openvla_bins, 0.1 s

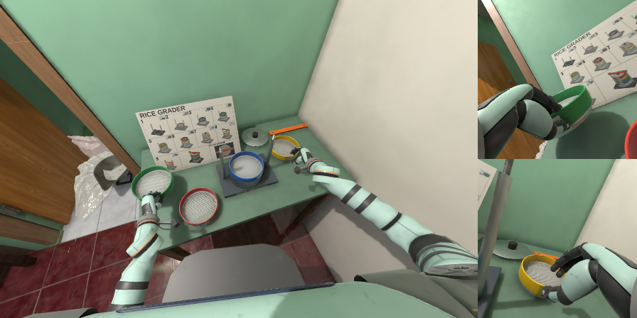R 244 -9 723, -36 16 92, 25 -93 26, 26, tips 12 20 104, 18 59 106, 3 58 105. L -308 149 621, -4 -3 100, 52 85 5, 0, tips 13 -31 104, 18 -45 105, 3 -43 104. Base. Head -5 49. Camera 671, 0 -61 -79

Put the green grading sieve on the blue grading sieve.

128 128 128 128 128 128 82 128 128 128 128 128 128 128 128 128 135 116 123 127 130 130 2 128 128 128 128 128 128 128 128 128 128 128 128 128 128
